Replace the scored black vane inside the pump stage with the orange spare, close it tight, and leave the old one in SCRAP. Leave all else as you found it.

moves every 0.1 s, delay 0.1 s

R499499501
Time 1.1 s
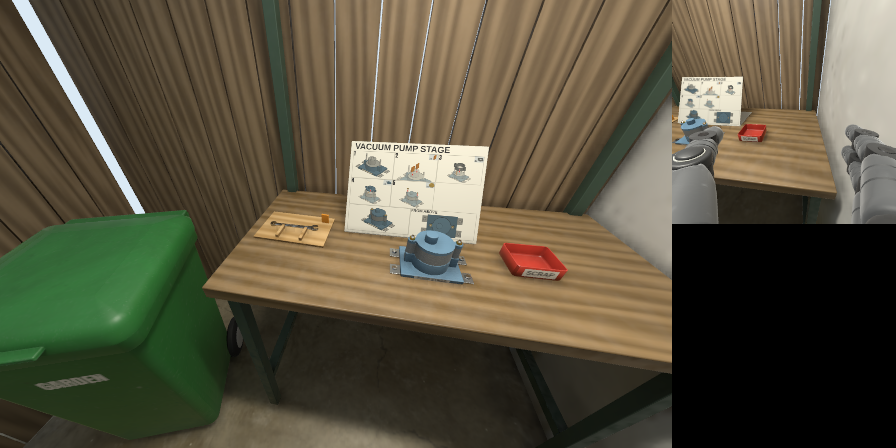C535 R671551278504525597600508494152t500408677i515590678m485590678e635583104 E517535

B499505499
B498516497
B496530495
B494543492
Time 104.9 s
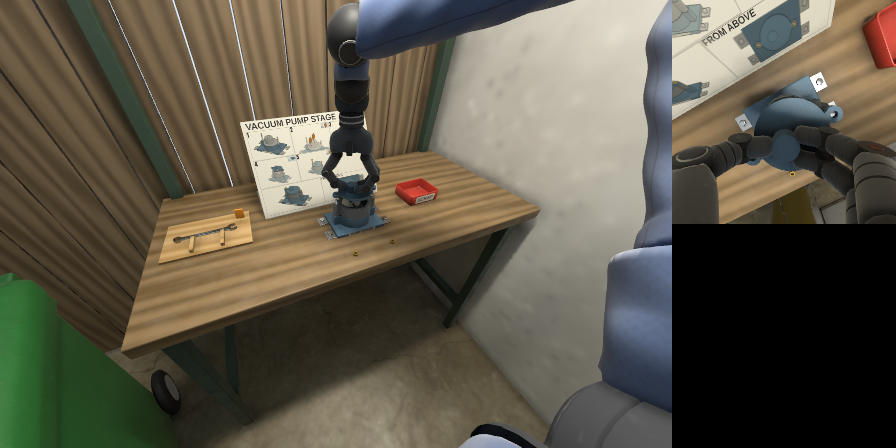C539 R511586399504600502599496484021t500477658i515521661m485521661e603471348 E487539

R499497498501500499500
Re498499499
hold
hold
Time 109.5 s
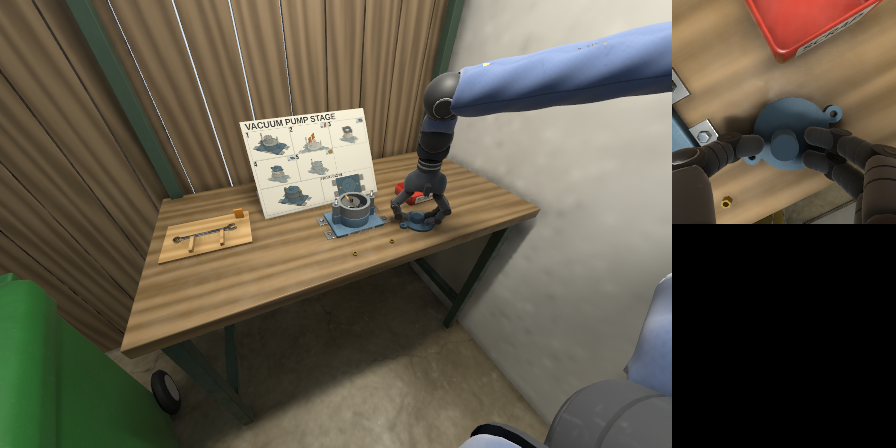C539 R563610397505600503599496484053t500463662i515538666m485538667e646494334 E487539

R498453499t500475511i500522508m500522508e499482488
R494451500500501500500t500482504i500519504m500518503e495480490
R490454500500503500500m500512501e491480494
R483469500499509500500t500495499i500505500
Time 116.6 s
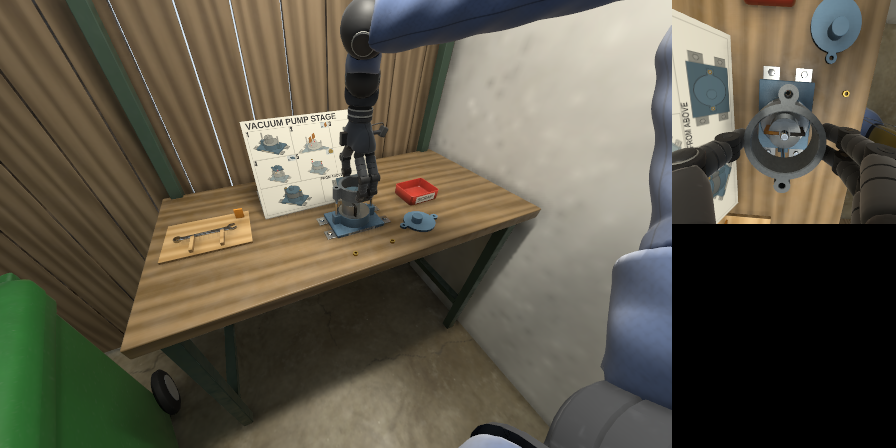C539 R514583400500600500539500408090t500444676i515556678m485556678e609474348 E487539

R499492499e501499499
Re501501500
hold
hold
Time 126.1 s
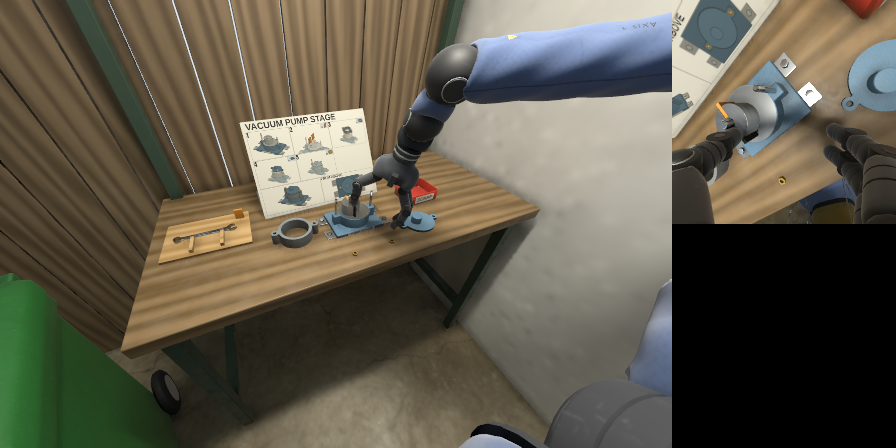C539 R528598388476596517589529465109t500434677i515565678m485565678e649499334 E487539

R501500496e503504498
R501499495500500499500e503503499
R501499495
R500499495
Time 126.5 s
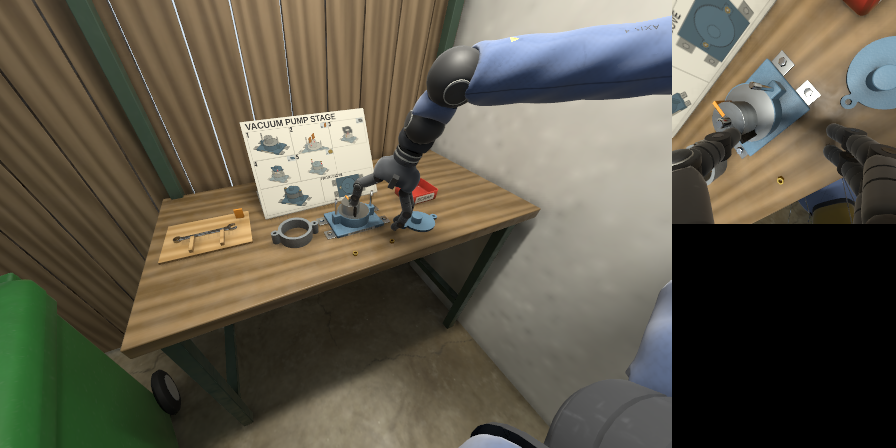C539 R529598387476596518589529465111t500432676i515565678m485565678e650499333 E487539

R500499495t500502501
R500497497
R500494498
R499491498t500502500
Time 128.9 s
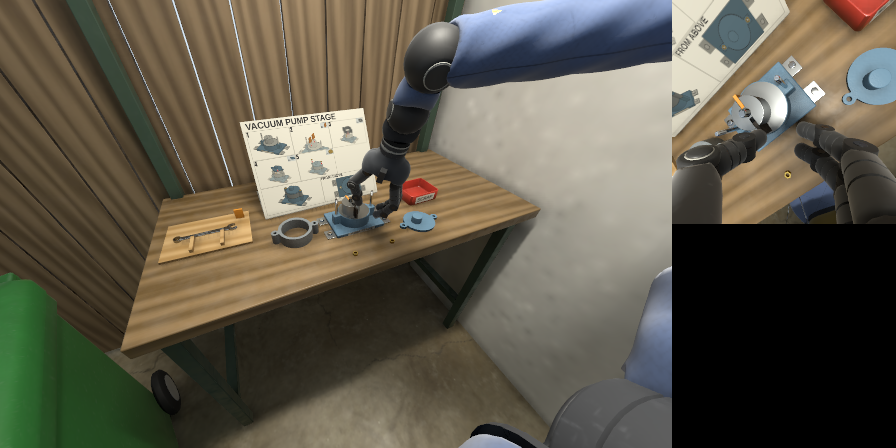C539 R523591386486596524592521466029t500470676i515522678m485522678e637487338 E487539

R493497499502501497500t500502499i500496499m500496499
R493498499502501498500t500507497i500490497m500491497
R493498499502500498500t500502499i500498499m500498499
R494498498502500497500t500509498i500495498m500495498
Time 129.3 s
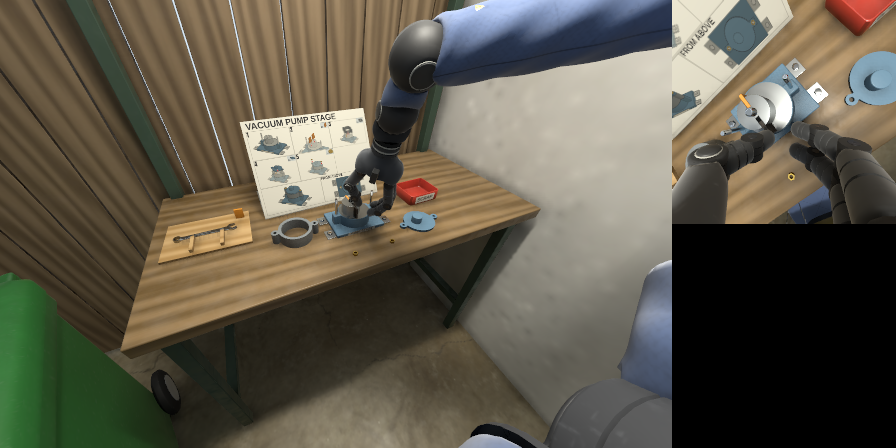C539 R521591386490596527592519466014t500479675i515515677m485515677e631483340 E487539

R494498498502500497500t500514496i500492497m500492497
R493497499502500498500t500498502i500504502m500504502
R494497499502500498500t500495503
R495498498502500497500i500508503
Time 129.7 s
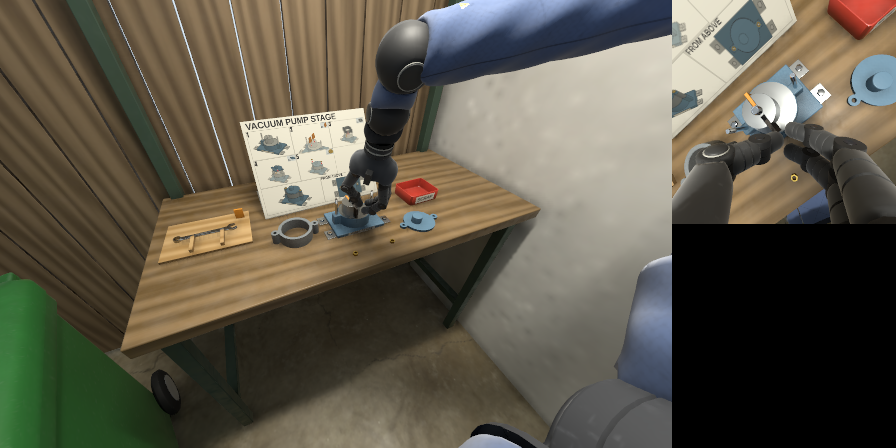C539 R518590386494595530593516467006t500485674i515513676m485513677e626480342 E487539

R495498498
R495498499501500498500m500501500
R496499499
R496499499501500499500
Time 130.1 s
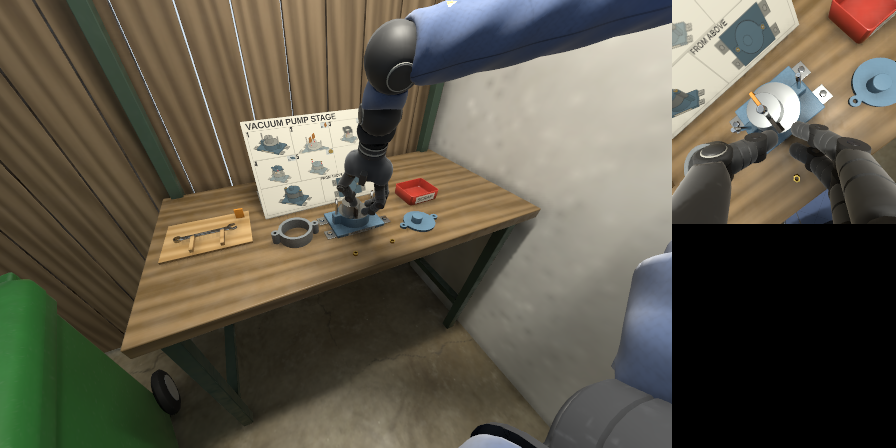C539 R517590386497595531593514467015t500481676i515518678m485518678e622478343 E487539

R497498499501500499500
R497498498501500499500
R497498498501501499500
R497498499501501499500
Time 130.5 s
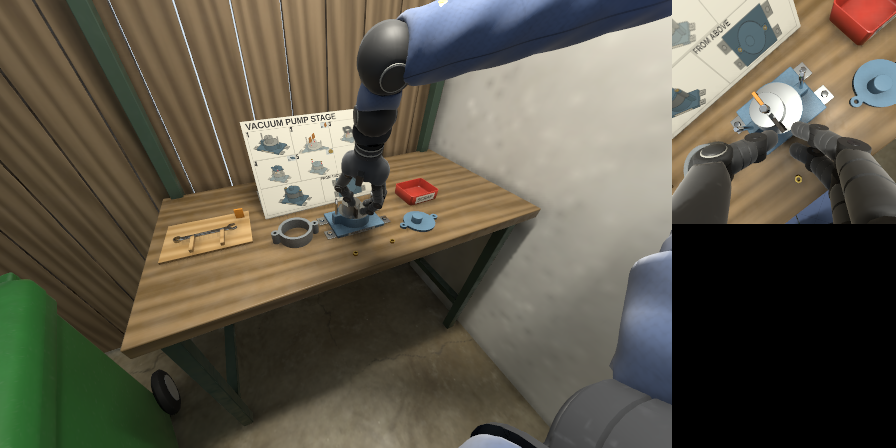C539 R516590386498595533593513467015t500481676i515518678m485518678e619477344 E487539

R498499499501500499500
R499499499
hold
hold
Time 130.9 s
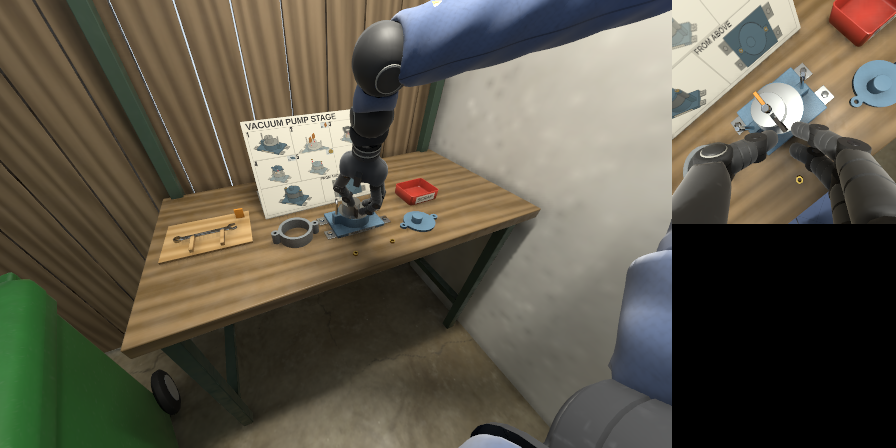C539 R515590386499594533593513467015t500481676i515518678m485518678e618476344 E487539

R499506500e500503503
R498512501
R498512501
R499509500
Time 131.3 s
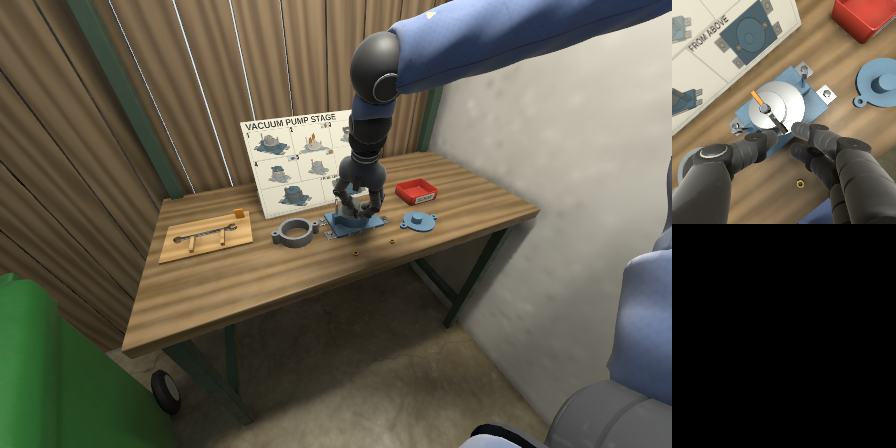C539 R515594387499594533593512467015t500481676i515518678m485518678e617478346 E487539

R499507499
R499506498
hold
hold
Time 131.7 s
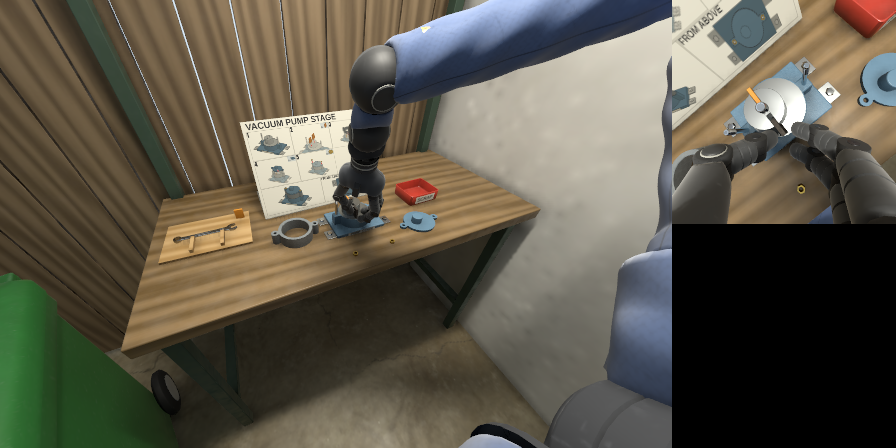C539 R515597387499594533593512467015t500481676i515518678m485518678e616479348 E487539

hold
R500499499t500504500i500495500m500495500
R499499500
Rt500505500i500494500m500495500
R499499500t500504500i500494500m500494500
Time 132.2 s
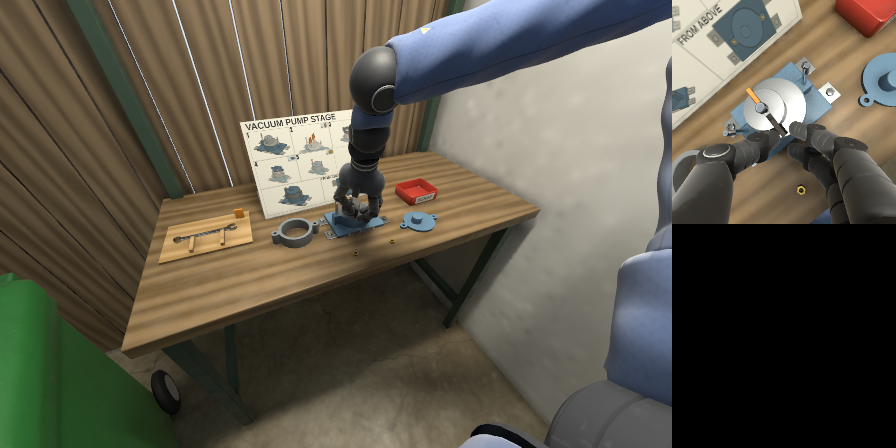C539 R515597387499594533593513467007t500485676i515514678m485514678e616479348 E487539

R499499501t500504500i500494500m500494500
Rt500504501i500494500m500494500
Rt500504500
R499499500t500501499i500497498m500498499
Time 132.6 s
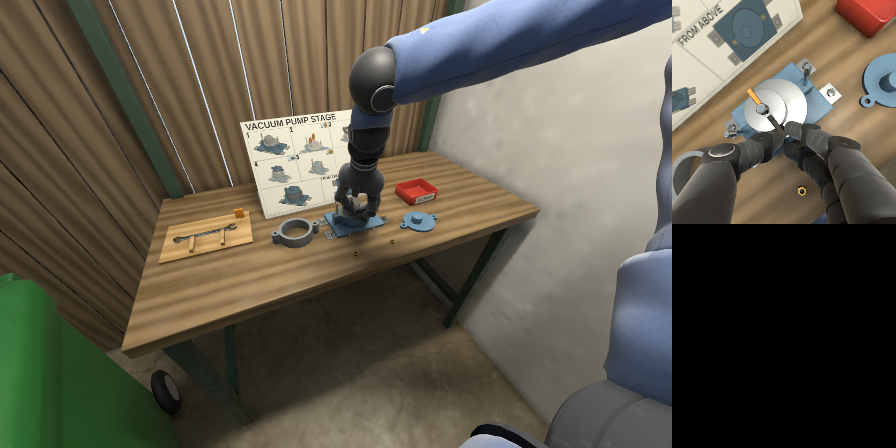C539 R515597387499594533593513467000t500489677i515509679m485508678e616479348 E487539

R499499500t500504497i500495497m500497498
Rt500508496i500492496m500495497
hold
Rt500506498
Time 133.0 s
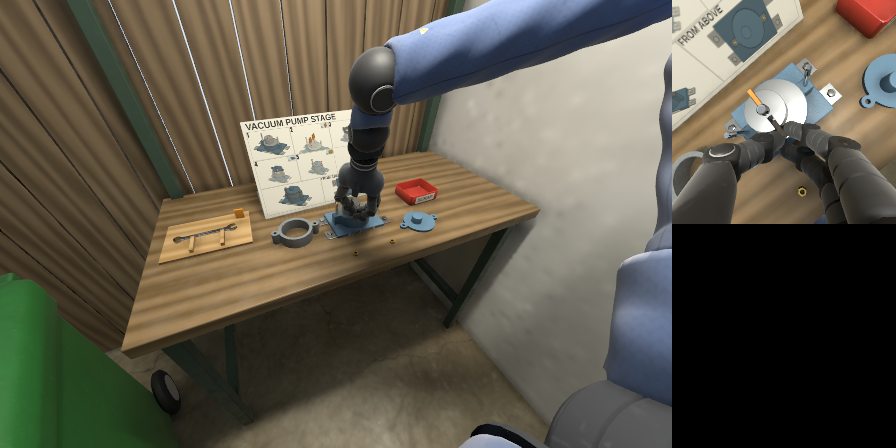C539 R515598388499594533593513467000t500490676i515509678m485504676e616480348 E487539

Rt500502499i500494498m500500501
Ri500495498
R499498499m500501500
R499496498t500502499
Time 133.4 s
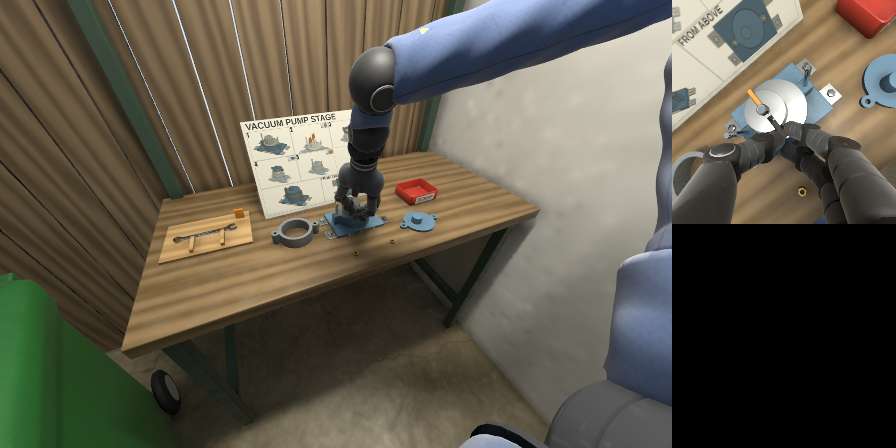C539 R515597387499594533593513467000t500490676i515509678m485505677e616480348 E487539

R500494498
R500493497
R500492497
R500490496
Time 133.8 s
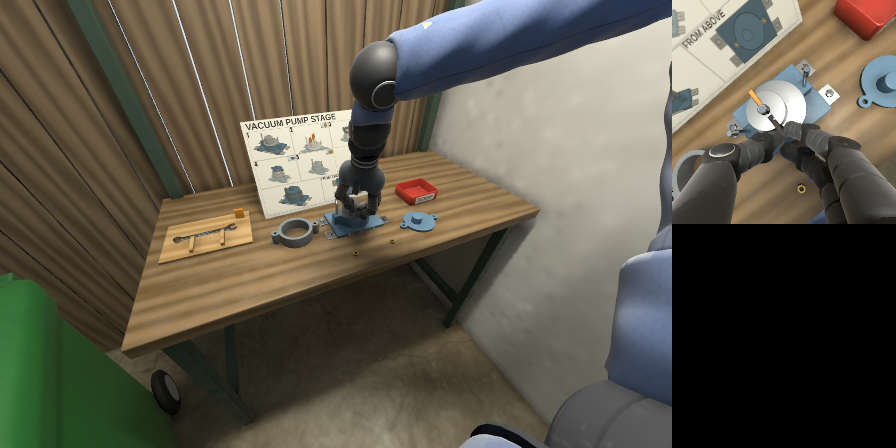C539 R515595387499594533593513467000t500489676i515509678m485505676e617479347 E487539

R500488496e504495494
R500486497e504494493
R500485497e504496494
R500484498e505497494
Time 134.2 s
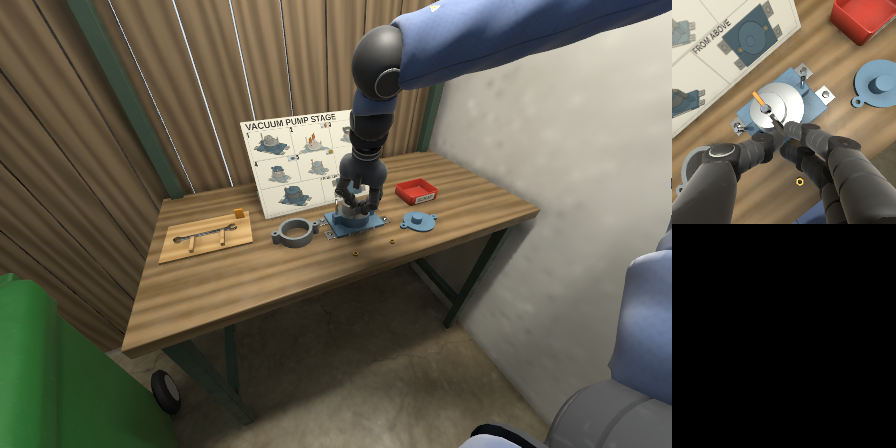C539 R515590386499594533593513467000t500489676i515509678m485505676e618475344 E487539

R499483499e504496493
R499489499
hold
hold
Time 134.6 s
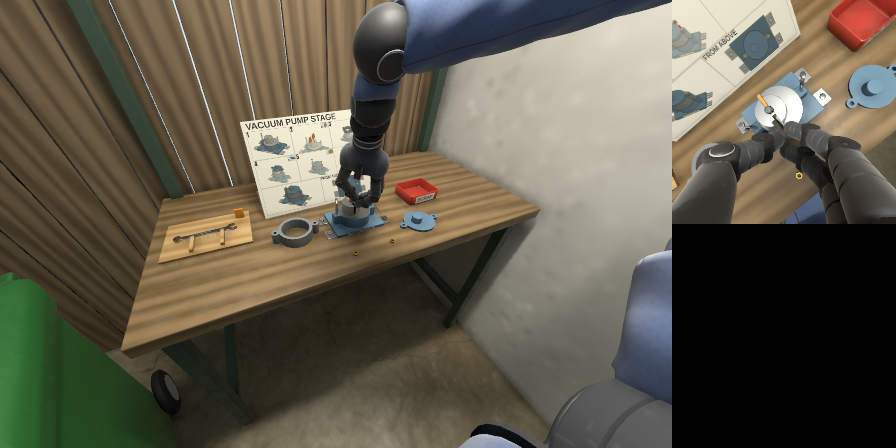C539 R515585386499594533593513467000t500489676i515509678m485505676e619473342 E487539

hold
R500488499
R503479501
R514482512499497499500
